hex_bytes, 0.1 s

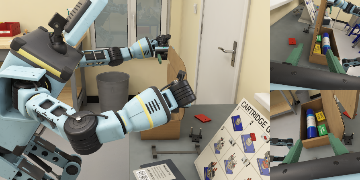R 125 414 911, -8 54 84, 100 6 5, 68. L 174 385 1415, 4 33 -94, -100 1 -4, 59. Base. Camera 616, 0 36 93, 100 0 0

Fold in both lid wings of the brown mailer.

81D8C778B7CD8AD7D3625800800800800800800760800800800
